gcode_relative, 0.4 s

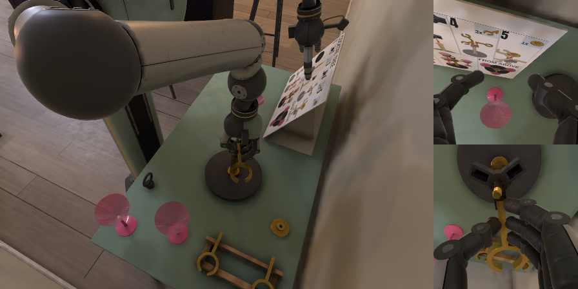R 448 -114 212, 3 1 -100, 87 50 3, 3, tips 0 -14 144, 23 6 147, 0 6 146, -23 6 147. L 519 201 303, 30 -2 -95, 21 -97 9, 50, tips 0 35 145, 23 -99 132, 0 -33 146, -23 -102 129. Base. Camera 570 -487 761, -28 53 -80, 88 48 1

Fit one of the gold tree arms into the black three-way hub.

T1 G91 G1 X-0.1 Y0.5 Z-7.1 A0.0 B0.0 C0.0 S0.0
T2 G91 G1 X0.0 Y0.0 Z0.0 A0.0 B0.0 C0.0 S49.7
